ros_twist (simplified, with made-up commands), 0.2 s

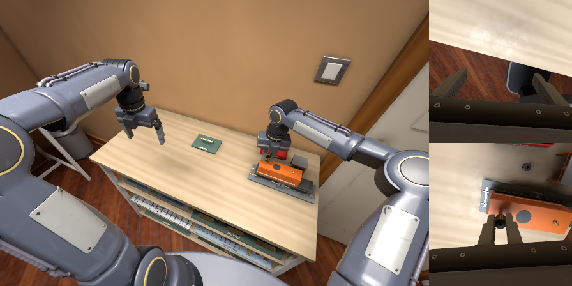R 538 -77 133, 0 0 -100, 8 -100 0, 16. L 409 354 264, 0 0 -100, 0 -100 0, 110. Base. Camera 51 20 683, 67 17 -72, 25 -97 0

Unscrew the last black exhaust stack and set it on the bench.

right_twist: {linear: {x: 0.119, y: 0.019, z: -0.035}, angular: {x: 0.00, y: 0.00, z: -0.23}}
right_gripper: {position: 0.009}
left_twist: {linear: {x: -0.002, y: 0.000, z: 0.001}, angular: {x: 0.00, y: 0.00, z: 0.00}}
left_gripper: {position: 0.110}
cmd_vel: {linear: {x: 0.000, y: 0.000}, angular: {z: 0.00}}
